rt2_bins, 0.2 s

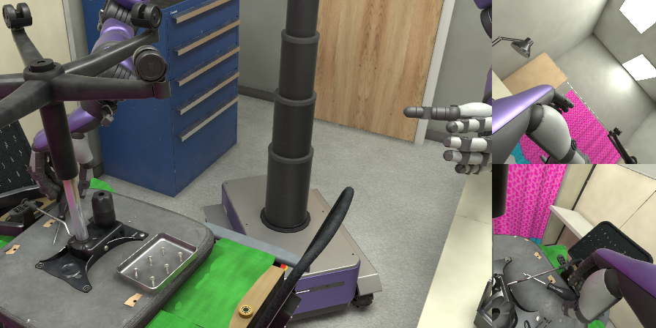R 369 -794 790, 8 -3 -100, -28 -96 0, 46, tips 26 46 218, 37 118 220, 7 118 219, -22 119 213, -48 122 191. L 754 11 1081, -18 -98 10, -96 15 -24, 168, tips 26 18 216, 37 -182 218, 7 -183 219, -22 -184 213, -49 -181 180. Camera 1647 -705 1605, -81 26 -52, 29 96 2

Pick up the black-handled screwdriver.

0 131 124 127 128 128 114 185 128 128 128 128 128 128 128 128 128 128 128 128 128 128 128 128 128 128 128 128 128 0 128 128 128 128 128 128 128 128 128 128 128 128 128 128 128
